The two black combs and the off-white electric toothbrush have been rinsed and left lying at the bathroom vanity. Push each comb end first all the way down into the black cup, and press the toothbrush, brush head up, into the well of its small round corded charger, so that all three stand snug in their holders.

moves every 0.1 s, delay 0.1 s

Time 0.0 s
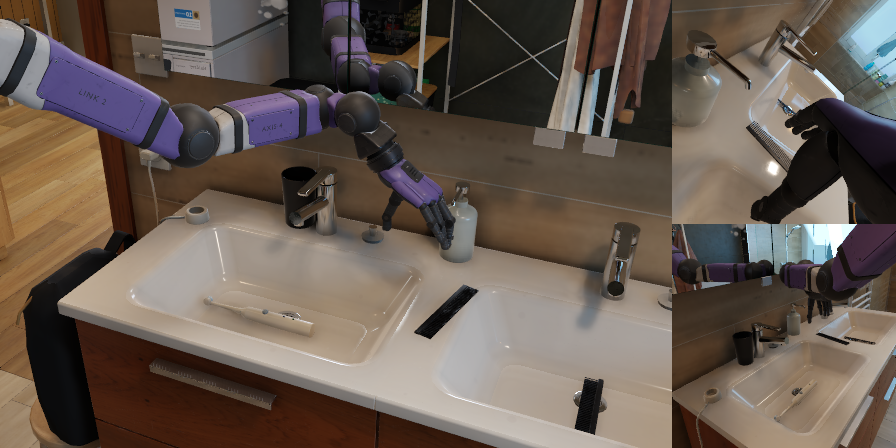C530 R541660528500600501592500461093t515490622i521603619m504605623r487605619l472601598e447608506

hold
Rm500499500
Ri498500500m500485501r500493502l500498501
Ri496500500m500461494r500464501l501481507
Ri495500500m501442477r501442485l504457503
Rm502448466r503438464l509439482
Rm502469470r504460461l509451468
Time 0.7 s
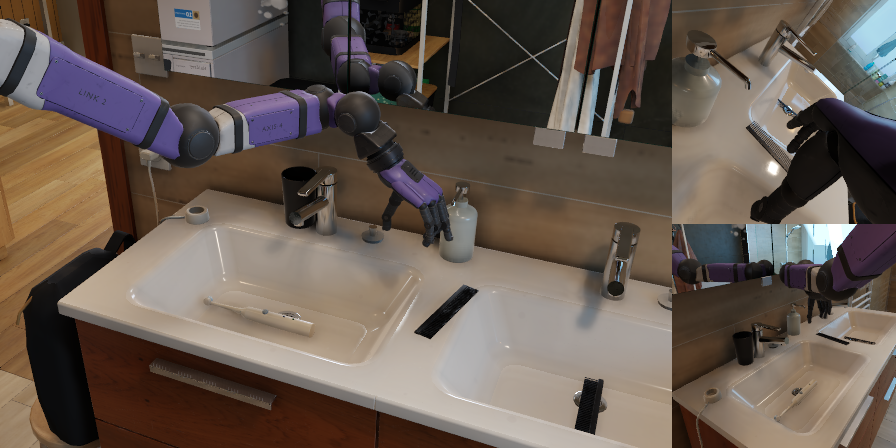C530 R541660528500600501592500461071t515490622i517603619m505548605r488549608l475560603e447608506

Ri499500500m501488483r503483471l507473470
Rm501497493r501497489l503492483
Rt500501500i500499500m500499497r500499494
R500501496501501500500t500509500i499492502r500499497l501499497
R501504490501503499500t500512500i499490503
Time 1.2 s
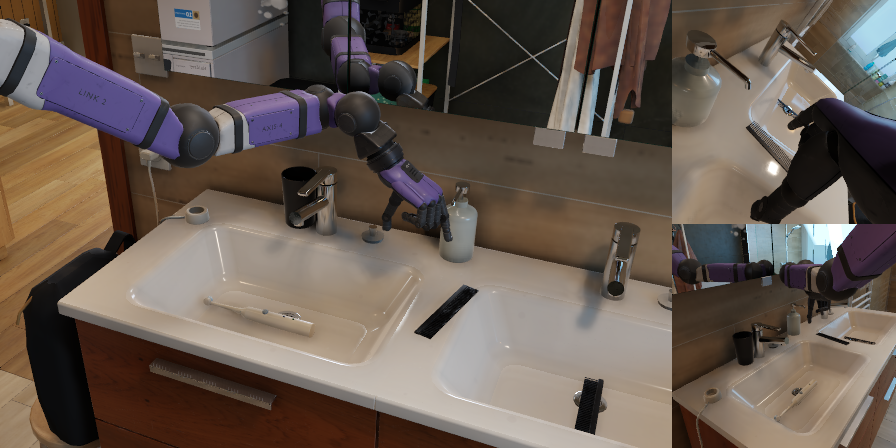C530 R541661528500600501592500460061t515492622i516601619m506537587r491532579l481532572e447609506

R501508479503505498500t500511500i500491503
R501511469504507498500t500509497i500491499
R501516457506509497500t500511489i501486487
R501519450507510496500t500510487i501487484
R500520448506510496500t501510488i501490486
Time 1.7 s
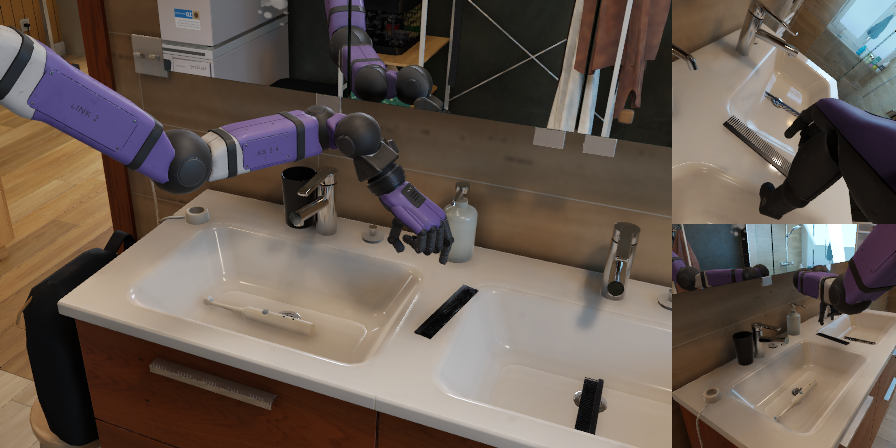C530 R542667511505599509586500449032t515511613i516581612m506536587r491531579l481532571e443619495

R500518454505508497500i500498493
R500513466504506497500t501505496i500498498
R499511476502504498500t500505499i501496498m500499499r500500498l501500499
R500506488501502499500t500501499i500500499m501500500r500500499l501500500
Rt500501500i500500499m500500501
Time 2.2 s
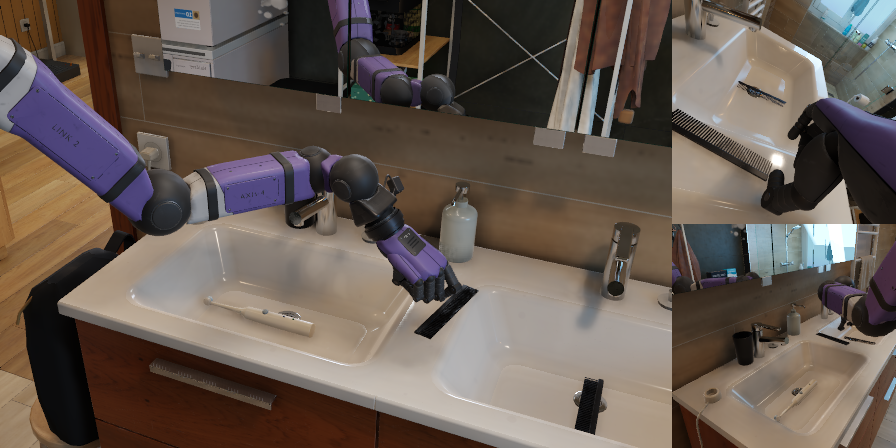C530 R542674495510598514580500441021t516519606i517576605m506536586r491531578l482532570e439626485

Ri500501500m500500501
Ri500500501
hold
R502502502
R505507504
R509515509
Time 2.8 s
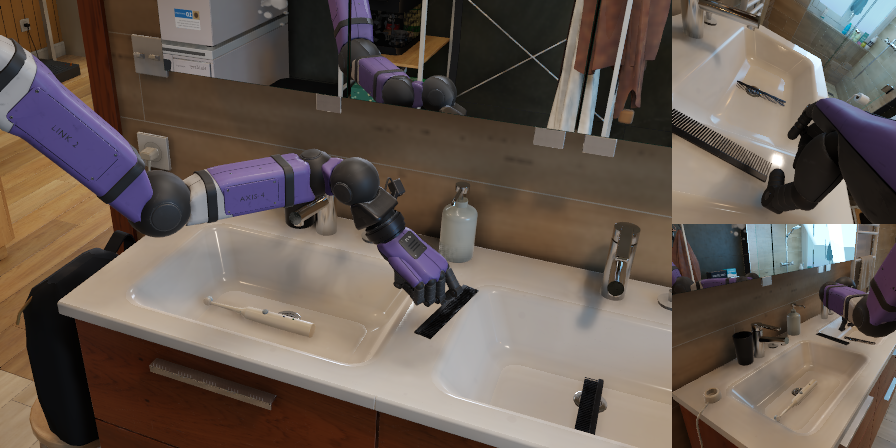C530 R543675496510598514580500441022t516519606i516577605m506536587r491531578l482532570e439626485

R512523514
R512527517
R509528515
R505526510
R502521505
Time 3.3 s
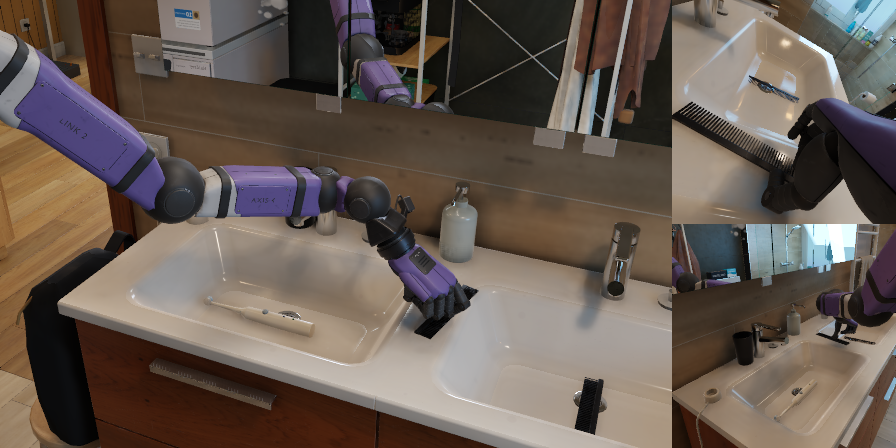C530 R548687502510599514580500440022t516519606i516577605m506536587r491531578l482532570e444622487

R501515502
R500511500
R500507500
R499505499
R499506499
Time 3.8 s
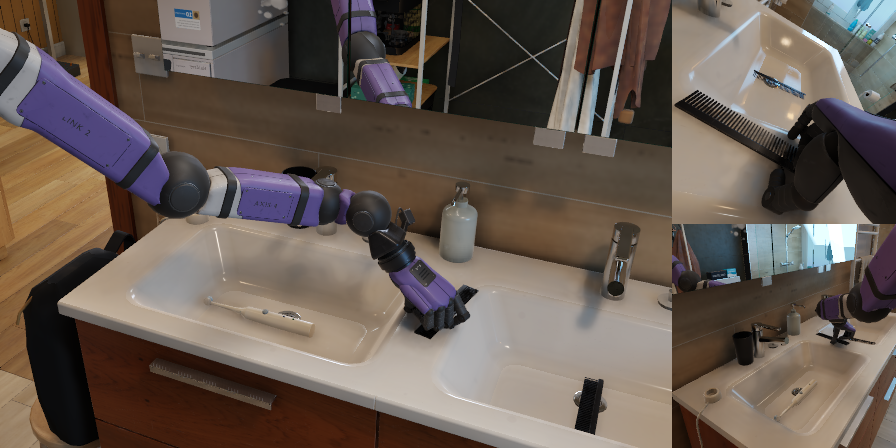C530 R548692503510598514580500441022t516519606i516577605m506536587r491531578l482532570e445620488

hold
Rt501499500
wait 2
R498505498t501499501
R498504498
R498503498
R498502499t501500500i500499499
Rt500504499i500495500
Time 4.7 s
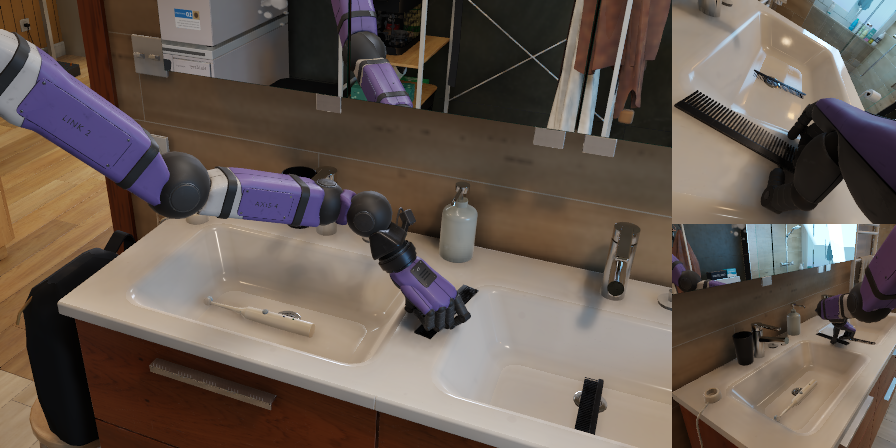C530 R548692503510598514580500441022t517519606i516577605m506536587r491531578l482532570e446620488

hold
R499501499t500505498i501495500
Rt500504499i500495500
Rt500504499i500495500
Rt500503500i500495500
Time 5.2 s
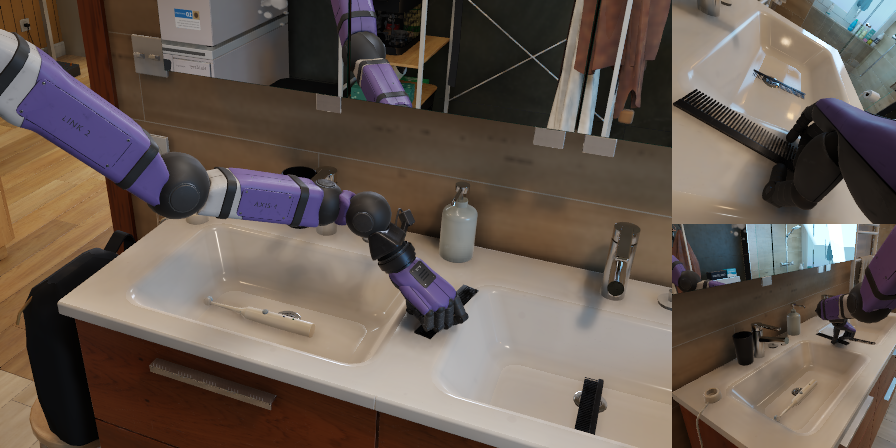C530 R548692503510598514580500440013t517525604i517571605m506536587r491531578l482532570e445621488

Ri501495500
Rt500499500i500499500
Rt501502499i501496498m500500497r500499497l501500498
Rt500503499i500497498m500499496r500499496l501500497
R500500500t500505499i500496499m500498496r500499496l501499497
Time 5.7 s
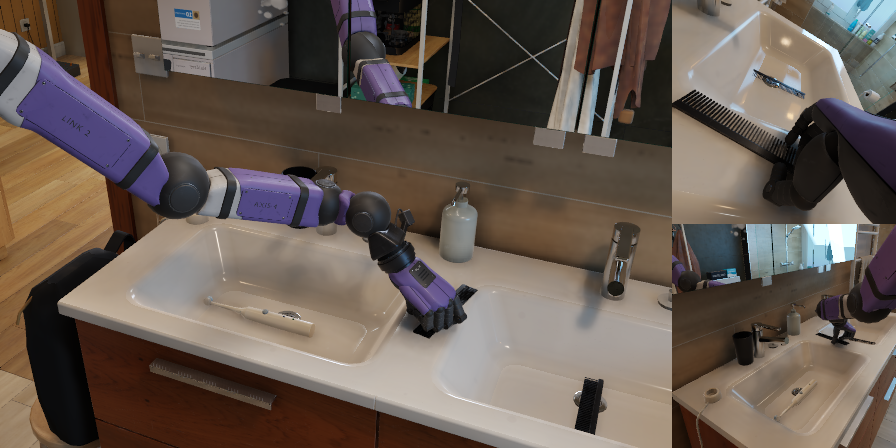C530 R548692503510598514580500440010t517526604i518567605m506536585r491531576l482532569e445621488

R500498500m500498496r500499496l501499497
R500495500i501495499m500499496r500499496l501500497
R500491500t501506498i501494498m500499496r500499496l501500497
R500484500t501506498i502492497m500499496r500499496l501500497
R500477500t500507497i501492496m500499496r500499496l501500496
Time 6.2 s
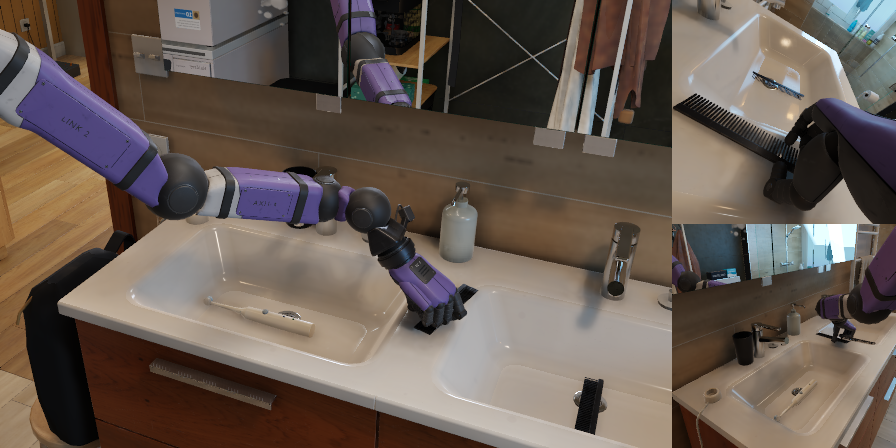C530 R548689503510598514580500440008t518527605i518567605m506533579r492529571l482531564e444621488

R500469500t500505498i501494497m500499496r500499496
R501460500t499504498i500495498m500499496r500500496l501500497
R501461501m500500497l501500499
R501469501t500505498i501494497r500500497l501500499
R500482500i501493497m500500498r500500497l501500499
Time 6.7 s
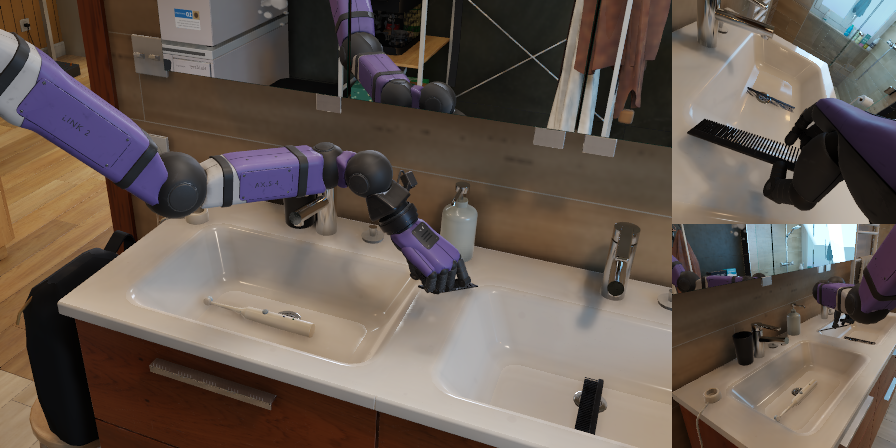C530 R548671503511598514580500441007t518527605i518567605m507533573r492529567l483531559e445620490

Rt500504498i501494497
Rl501500501
Rm500500501
Rr500501499
R499499500499499499500
R498497501498498498500
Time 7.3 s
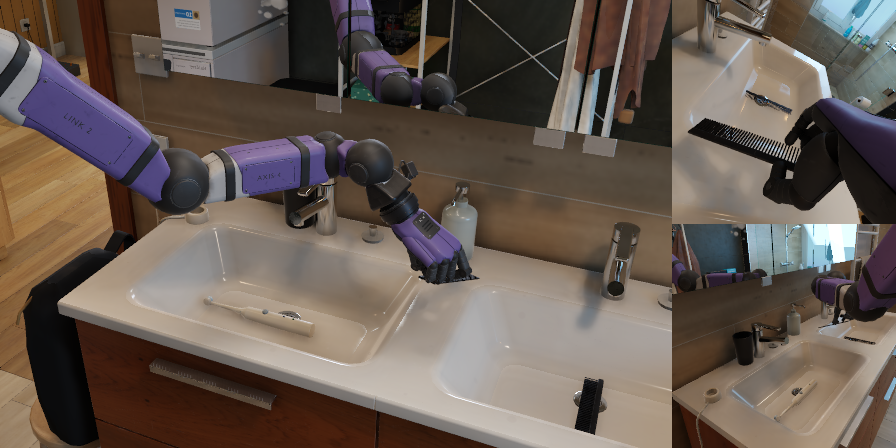C530 R548670503510598514580500441007t518527605i518567605m507532573r492529566l483531559e445620490

R494495502496496496500
R491493503494494494500
R486491504491492492500
R484488506489490490500
R481486507488489490500
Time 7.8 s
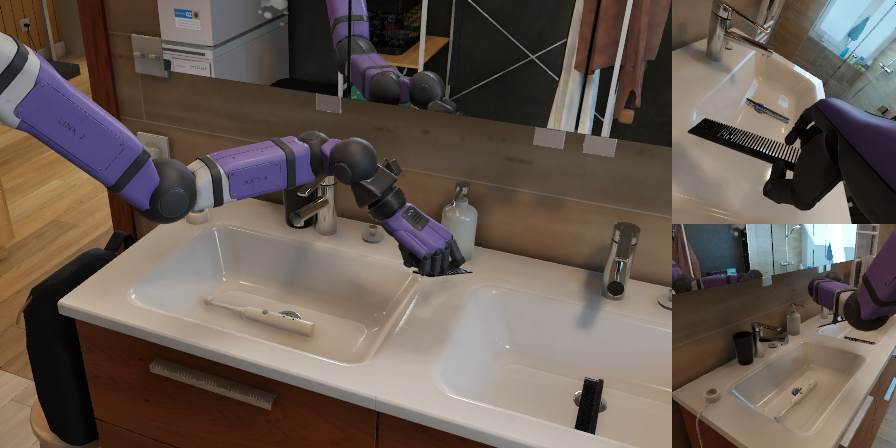C530 R544666504519598505585486450007t518527605i518567605m507532573r492529566l483531559e436626490

R478486506488488490500t499504498i501493497
R476485507488488490500t499505498m500500499r499500498l501500500
R474486507487488490500t499506497i502492496m500500498r499500497l501500499
R474485507487488490500t499507497i502491495m500500497
R473484507487488490500t500508497i502490495
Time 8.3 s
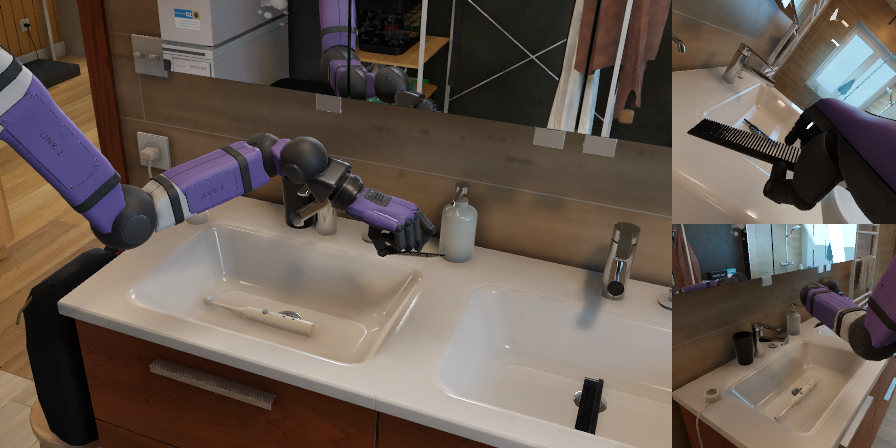C530 R533658507537592490589461474007t517527605i518567605m507532572r492529565l483531558e420636485

R472484507488488491500
R472483508488488491500t500508496
R472482507488489491500
R472481508487488490500l501500500
R472480508487488490500
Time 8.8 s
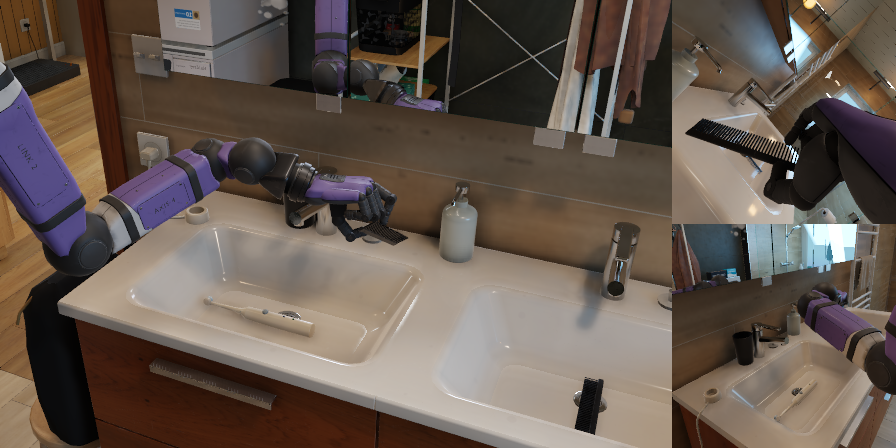C530 R520650510553583481584446500007t517527605i518566605m507532570r492529565l483531557e407641479

R472480507488488491500
R473479509488488491500
R474479510488488490500
R474479511488488490500
R475479512488488490500
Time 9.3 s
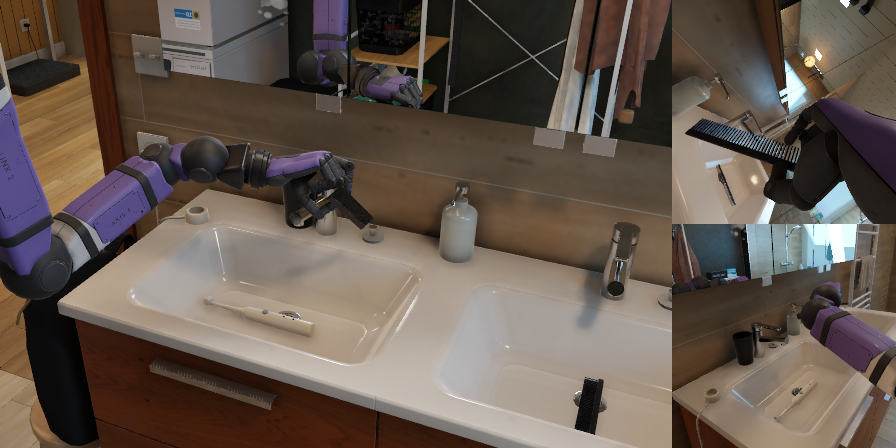C530 R505637514572565477569435533007t517527605i518566605m507532570r492529564l483531557e393644466

R475480513488488490500
R476480514488488490500t500507497
R476481516488488490500i501491496r500500498
R477481518488488489500t500506497i501492496
R477484519489488489500t500505498i501493497
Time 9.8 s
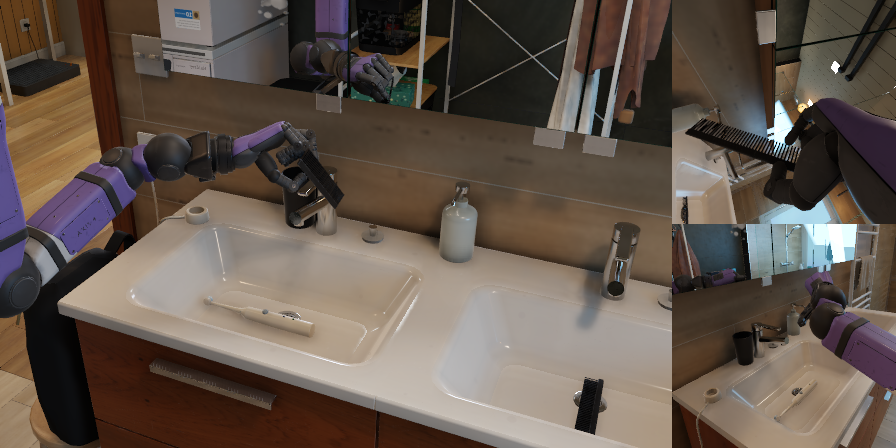C530 R494627521586548481549435557007t517527605i518566605m507532570r492529564l483531557e388644458

R477485520489488490500t499504498i501494497m500500501r499500499
R477487522488488490500r499500500l501500502
R478489524488488489500m500500502
R479492526488488489500t500504498r500501500l501500503
R480494528488488490500t500503498m500500502r500501500
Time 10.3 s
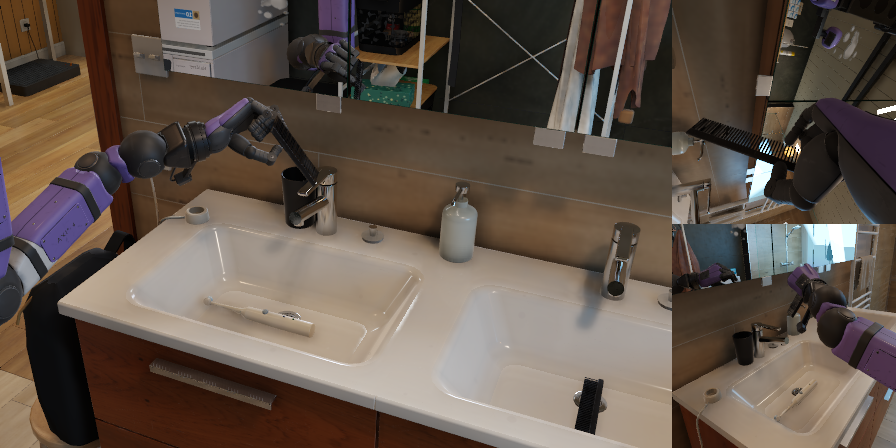C530 R482618533596526494521443580007t517527605i518567605m507532572r492529565l483530558e385644449

R480497530488488490500
R481500532488488490500t500504498
R482504533487488490500i501493497m500500499r499500498l501500500
R483506535487489490500i501494497
R485510536487489491500
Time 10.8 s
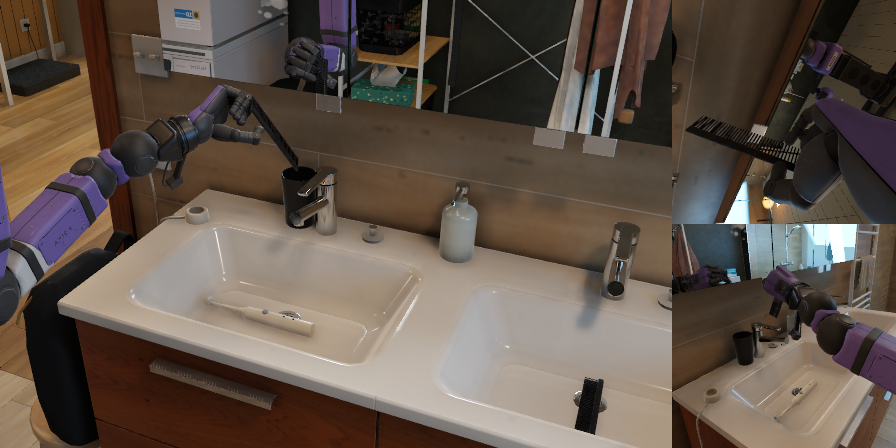C530 R472617550599509510494462592007t517527605i518566605m507532573r492530566l483530559e385644450

R487513538487489491500t499503498
R490516539486489491500t499504498m500500501r500500499
R491519541486489491500t499503498
R494520538486490492500t499504498i501493497
R496519534488492493500i501494497m500500499
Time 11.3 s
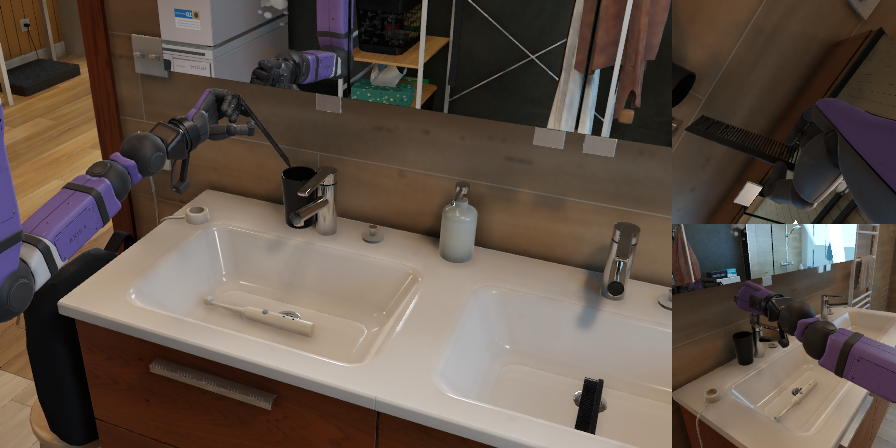C530 R466624569597498526474485595007t517527605i518566605m507532572r492529565l483530558e388644456

R498515526491494495500r499500498
R499511518494496497500t500503498
R500507509496497499500t500504498m500501500
Rt500503498m500501501r500500499l501501501
Rm500500502l501501502
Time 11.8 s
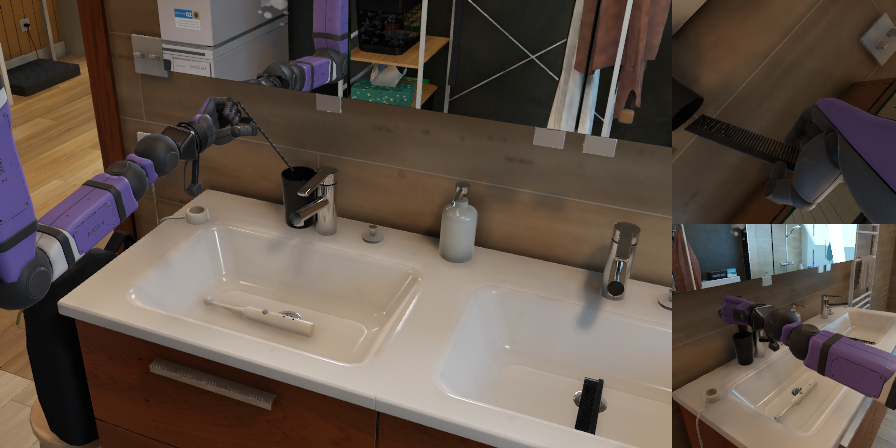C530 R465631581593494536464502593007t517527605i518566605m507532572r492529565l483530558e391644463

R500500500500500500500r499500500
hold
R501501502500501500500
R503504505500504501500
R507508510499507503500
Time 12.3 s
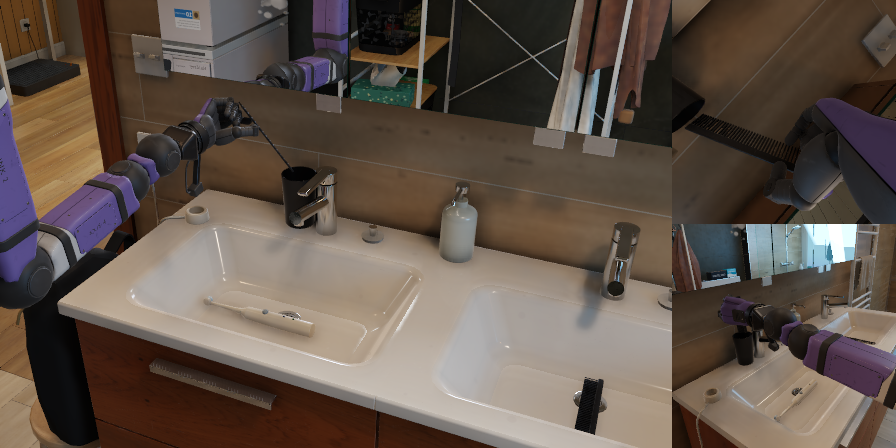C530 R465632582594495534466502594007t518527605i518566605m507532574r492529566l482531559e391644465

R511513515498511505500
R515515516497511508500
R516515514497508511500t499504498r500500499l501500501
R519515509496505515500t499505498i501493497m500500499r500500498l501500500
R521514506496502518500t499504498
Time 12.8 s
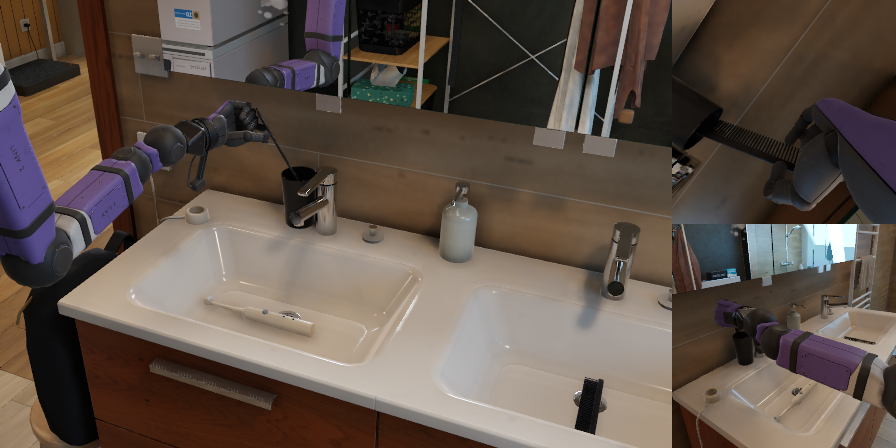C530 R473640588597512520480503598007t517527605i518566605m507532573r492529566l482531559e396643477

R522514505496501519500
R522516504496500519500t499505498m500500499r500500498
R521518504496500519500t499504498l501500500
R521520503496500518500t500505498m500500498r500500498
R518520503497500516500t500504498i501494497l501500499
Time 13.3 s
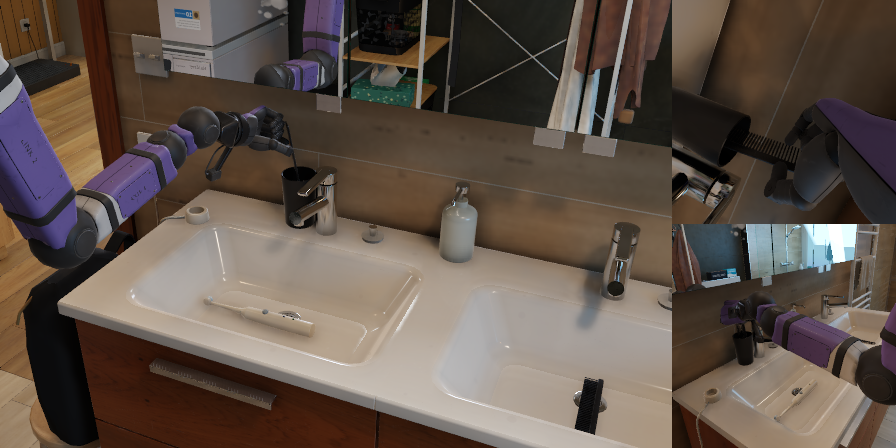C530 R484649590588544517480503598007t517527605i518566605m507532572r492529565l483531558e403640486

R515518503498500513500t500505498i501493497
R509515502498500508500t499504498i501494497
R504512501499500504500t500503498m500500501l501500501
R500509501m500500502r499500500l501500502
R500506500
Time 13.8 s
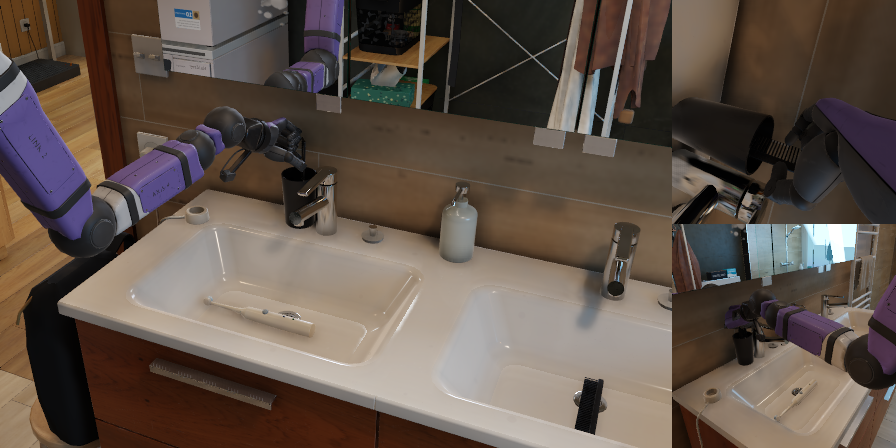C530 R488657591582555515480503598007t517527605i518566605m507532572r492529565l483531558e408638488

Rm500500502r500500501l501500502
hold
hold
Ri501496499
Rt500501500i500499500l500501500
Rt500499500i500501500l500500499
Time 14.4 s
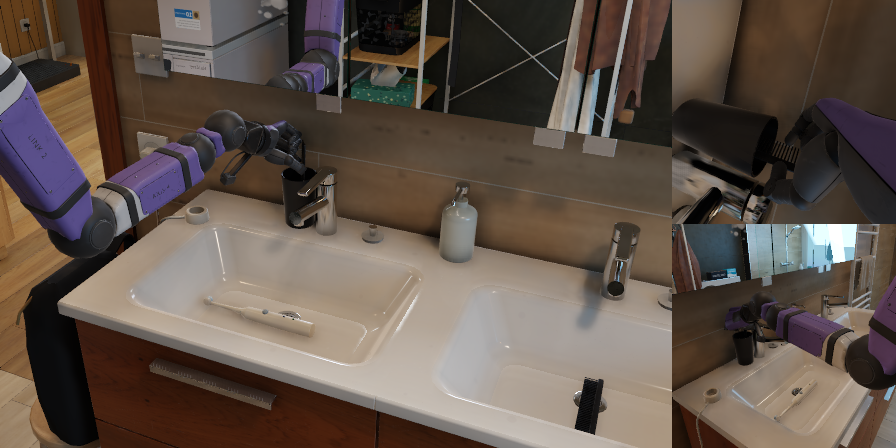C530 R488658591582555516479503598007t517527605i518567605m507532573r492529566l483530559e408638488

Rt500497501i500502500
Rt500495501i500504500
Rt499494501i499508500m500501505r500500503l500500502
Rt499496500i499507500m500502509r499501507l500501509
Rm500503509r499501506l500501507
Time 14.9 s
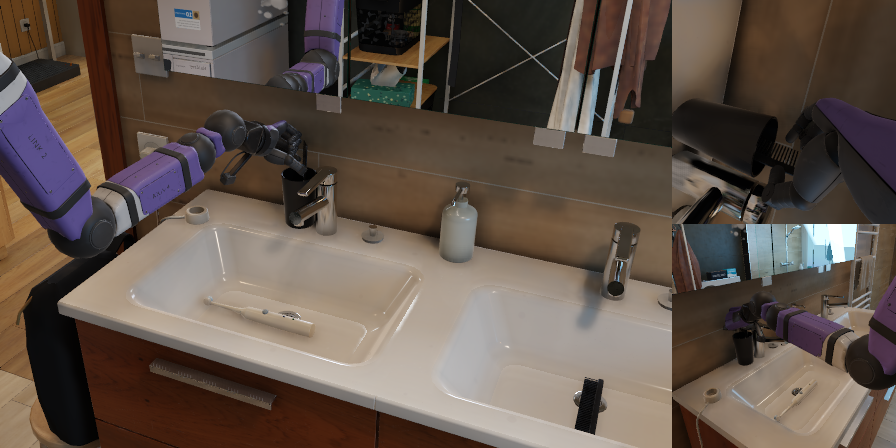C530 R488658591582555516479503598018t517521606i517574605m507533578r492529569l482530561e408638488

Rm500503508l500501504
Rr500501503l500501502
R499500500t500499500i500501500m500501503r500501503l500501502
R494500499m500501502r500501503l500501503
R487499497t500499500i500502500r500501503l500501505
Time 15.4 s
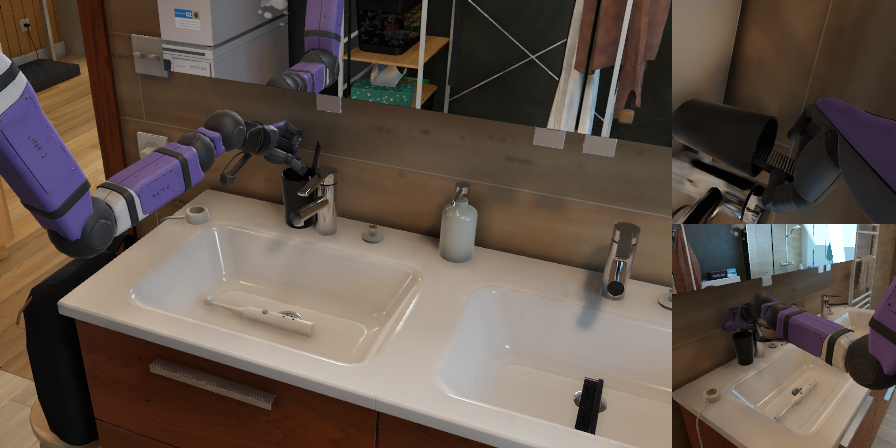C530 R487658591582555516479503598021t516520606i517576605m507536586r492531575l482532566e407638488

R475497495
R466496493r500500502l500500502
R465496493l500500501
R473497494
R485498497
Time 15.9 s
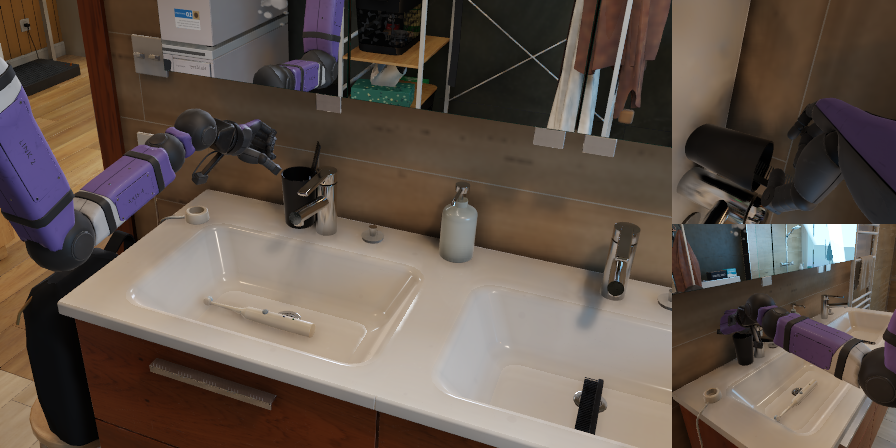C530 R472656588582555516479503598023t516519606i517577605m507537587r492531578l481532570e400641482

R495499499
hold
hold
R500500494501501501500
R499500487502504501500
R498500474503508503500
